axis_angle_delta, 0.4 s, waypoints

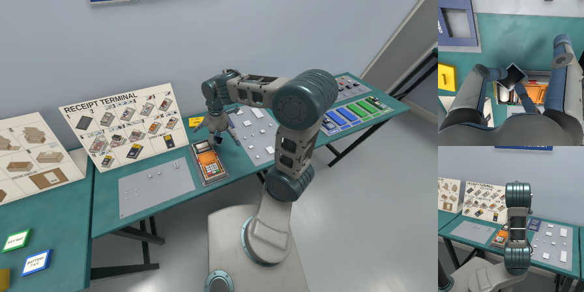R 472 142 77, 0 0 -100, -92 40 -1, 28, tips 0 -23 158, 107 0 151, 0 24 158, -114 0 147. Base. Camera 13 159 636, 59 -4 -81, -6 -100 0

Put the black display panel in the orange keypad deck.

position: -5.5 3.4 0.0; rotation: 0.00 0.01 1.00 30.4; gripper: 1.2; thumb: 0.0 0.5 -0.2; index: 0.0 0.0 0.0; middle: 0.0 -0.7 -0.3; ring: 0.0 0.0 0.0
base: 0.0 0.0 0.0
